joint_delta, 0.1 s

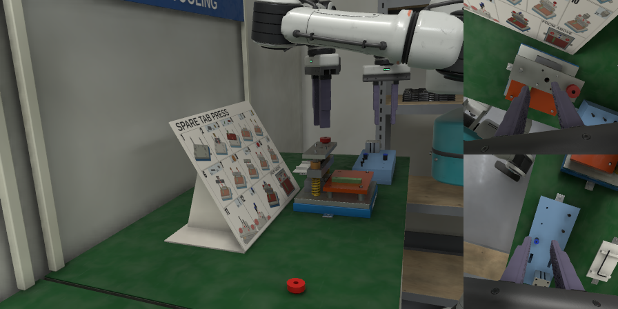R joints 101 71 -91 124 -81 96 -61, 360 -300 178, 0 0 -100, 91 42 0, 34. L joints 102 13 -86 94 102 -96 -53, 414 2 214, 0 0 -100, 71 -70 0, 39. Torso joints 332. Base. Camera -66 932 370, 63 -75 -22, -77 -63 -6

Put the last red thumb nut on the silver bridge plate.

R499501500499499499498500 L500497500497500499499500 B491500529
